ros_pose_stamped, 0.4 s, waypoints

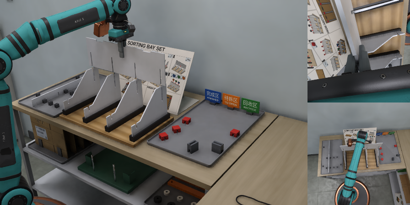R 559 -303 291, 0 0 -100, -98 20 0, 4. Base. Camera -789 -1164 827, 79 42 -44, 45 -89 -5
pose: {position: {x: 0.5593, y: -0.3034, z: 0.2908}, orientation: {x: -0.632, y: 0.775, z: 0.002, w: 0.002}}
gripper: {position: 0.0041}
base: {forward: 0.0000, left: 0.0000, turn_left: 0.000}

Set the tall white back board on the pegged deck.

pose: {position: {x: 0.5597, y: -0.3022, z: 0.2052}, orientation: {x: -0.633, y: 0.774, z: 0.001, w: 0.002}}
gripper: {position: 0.0000}
base: {forward: 0.0001, left: 0.0001, turn_left: 0.000}
